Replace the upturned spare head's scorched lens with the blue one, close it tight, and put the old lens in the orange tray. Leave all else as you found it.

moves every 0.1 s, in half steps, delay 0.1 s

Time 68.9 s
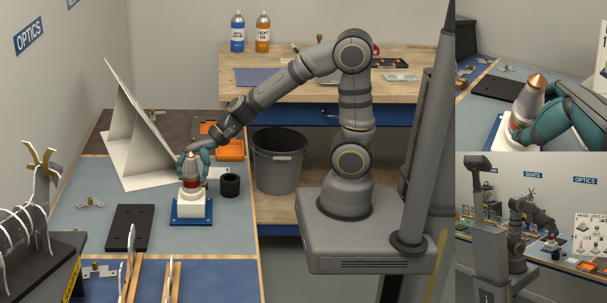C528 R481675538487587452403500526045t512510605i518568605m503568605e574590540

hold
hold
hold
hold
R499496502
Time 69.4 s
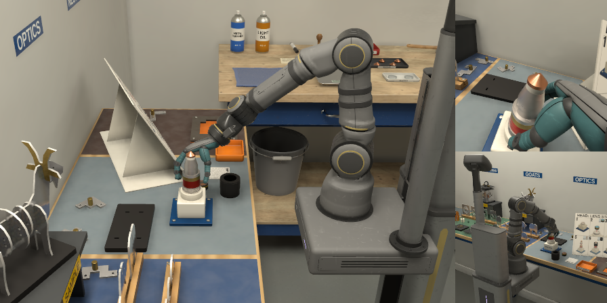C528 R481675538487587452403500526062t512502604i518577605m503576605e574590540

R502478513
R506452527
R512414548
R519386567503496499500t500499500i500502500m501503500
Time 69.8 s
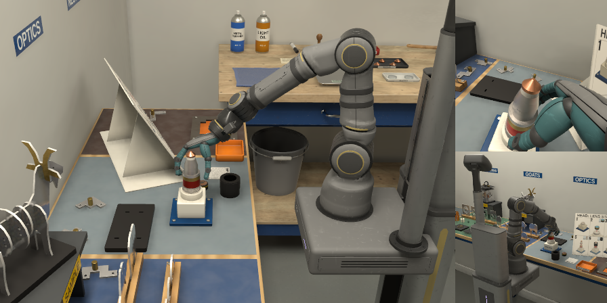C528 R481671540487587452403500526062t512501604i518577605m503576605e576590540

R535382581511480497500
R555400585522462497500
R580442584535442496500
R599488578542428499500
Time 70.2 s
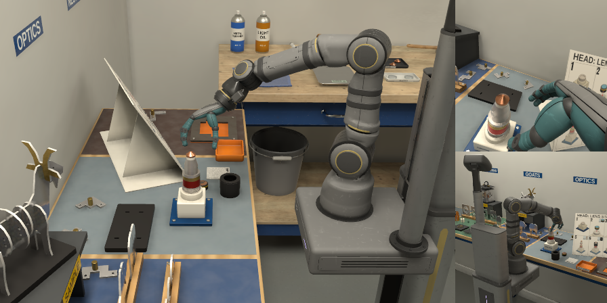C528 R487655551493590456401499515065t512501604i518578605m504579605e583590538

R598544563547416503500
R584592546550410508500
R560628530548410513500
R539644517543418516500
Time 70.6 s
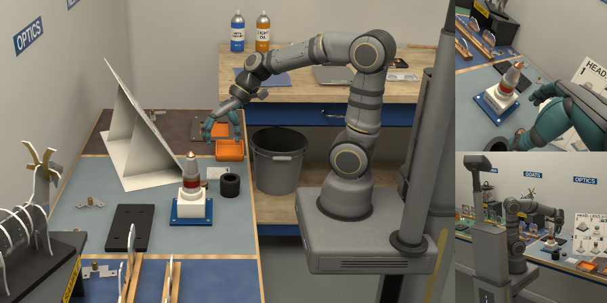C528 R502661561505598480404499473065t512500604i518578605m504579605e585590539

R523632507532434517500
R514608502524454512500
R506570502514472509500
R502538501
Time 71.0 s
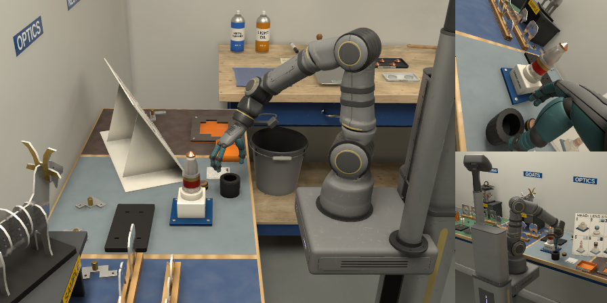C528 R506682563501600499419500442065t512500604i518578605m504579605e576590543

hold
hold
hold
hold
R499520502
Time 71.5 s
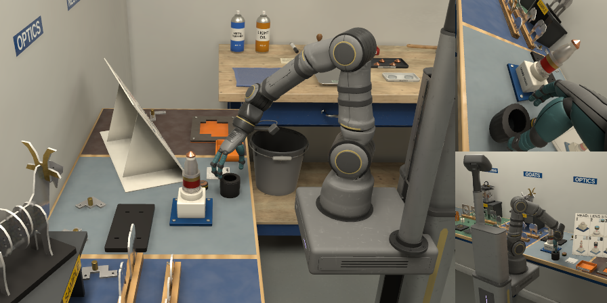C528 R506684563500600500420500439065t512500604i518578605m504579605e575590544

R499538502
R499548502
R499546502t501503500i500498500m500497500
R499532502t501508500i500492500m500492500
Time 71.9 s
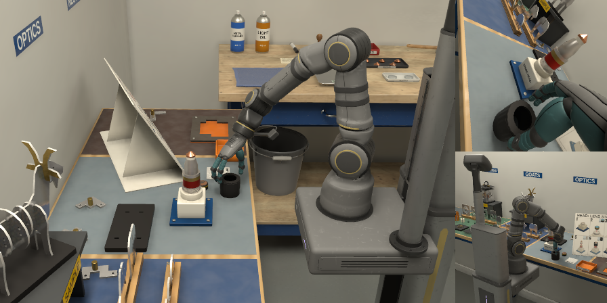C528 R506688563500600500420500439065t512500604i518578605m504579605e572591545

Rt500512500i500489500m500488500
Rt500512500i500489500m500488500
R500502500t500502500i500499500m500501500
Rt501509500i500497500m500501499
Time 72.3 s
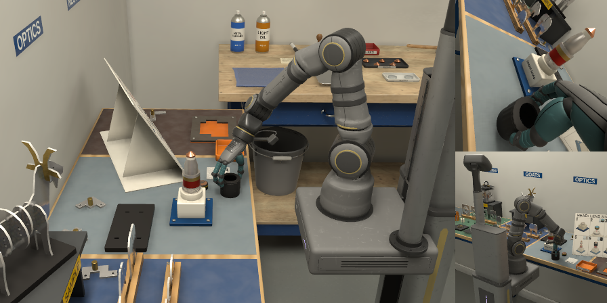C528 R506691563500600500420500439052t513506605i518571606m504570606e569591546

Rt501516499i500493500m500499499
Rt501517499i499491500m500496499
Rt501517498i499488499m500493499
Ri499487499
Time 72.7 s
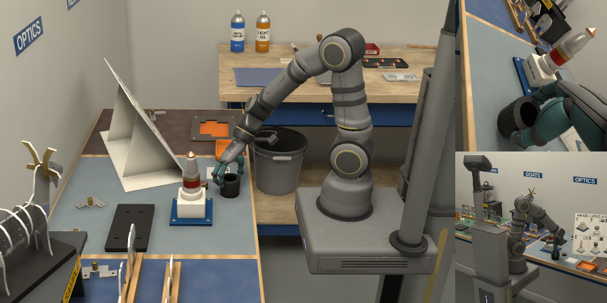C528 R506692563500600500420500439052t513508605i518573605m504572605e569591546

hold
hold
R497486501
R497468501500498500500
R498436499500490500500
